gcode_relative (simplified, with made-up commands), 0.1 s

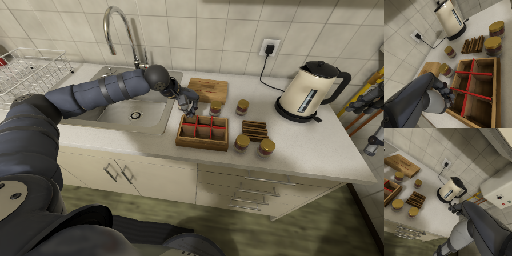R 440 -220 292, 0 0 -100, 100 0 0, 96, tips 15 -12 123, 21 106 124, 4 106 125, -13 107 122, -28 104 102. L 545 197 85, 0 0 -100, -85 53 0, 0, tips 15 -41 124, 24 -50 125, 6 -50 125, -10 -41 60, -21 -41 55. Camera 123 27 533, 61 23 -76, 35 -94 0

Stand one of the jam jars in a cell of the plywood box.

T2 G91 G1 X-0.3 Y-0.1 Z-3.3
